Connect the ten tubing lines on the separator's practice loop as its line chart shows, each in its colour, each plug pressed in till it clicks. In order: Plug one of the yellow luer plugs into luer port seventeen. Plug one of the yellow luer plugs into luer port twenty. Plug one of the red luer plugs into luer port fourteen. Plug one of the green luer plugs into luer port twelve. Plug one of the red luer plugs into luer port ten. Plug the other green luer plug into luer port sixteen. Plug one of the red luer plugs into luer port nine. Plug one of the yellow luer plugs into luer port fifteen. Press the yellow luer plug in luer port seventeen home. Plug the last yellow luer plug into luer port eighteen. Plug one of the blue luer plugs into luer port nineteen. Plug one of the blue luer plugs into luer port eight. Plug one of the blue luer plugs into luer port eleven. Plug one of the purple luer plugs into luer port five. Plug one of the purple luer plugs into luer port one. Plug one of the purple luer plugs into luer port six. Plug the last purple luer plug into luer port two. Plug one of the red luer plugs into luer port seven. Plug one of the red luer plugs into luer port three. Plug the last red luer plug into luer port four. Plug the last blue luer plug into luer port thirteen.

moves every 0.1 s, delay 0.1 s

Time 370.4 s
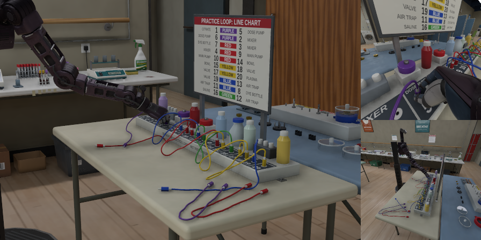C513 R483623757534576555586499449000t511530604i514547605m506538553r492536547l482535542e384572738

hold
R497503501t501516494i503484493
R497500501t499500500i500499500
R497499501t500498500i499502500
Rt499496500i498503500
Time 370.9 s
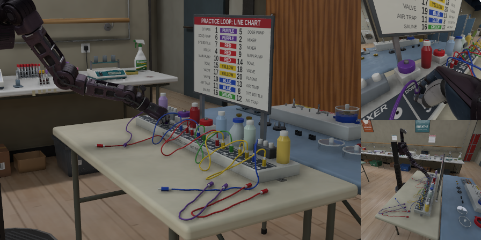C513 R483623757533576555586499449002t511529605i515549606m506538553r492536547l482535542e384572739

R497496499t500491500i498508499m500500502r500500501l500499501
R496491495t501492500i499508499m500499505r500500503l500498504
R494480487t501495500m500499504r500499503l500499503
R493470480499500500500t501499500i500502500m500499505r500498505l501498503
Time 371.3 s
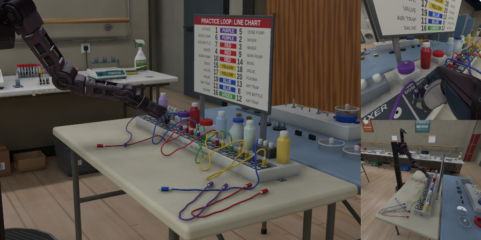C513 R482620755533577555586499449014t512521605i513558605m506537556r492536549l482533545e382573739

R495464473497499500500i500499500m500500504r500499503l501499504
R500464468494499501500m500500504r500500503
R508468465490498503500r500500502
R514472464486498504500
